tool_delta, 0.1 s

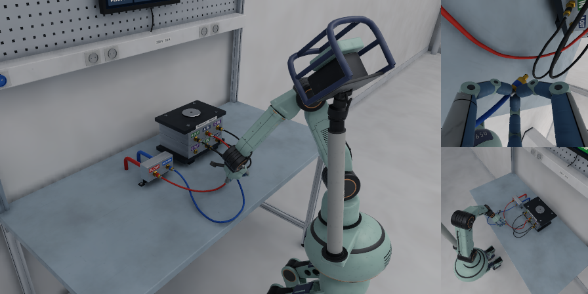R 100 924 1347, 7 74 66, 62 -56 56, 9, tips 0 -13 133, 10 6 129, -11 7 133. Base. Camera 1009, 2 51 86, 100 -4 0

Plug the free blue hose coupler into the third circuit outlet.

R533471494502509486491t500505496i498499500m507494494 B500500500
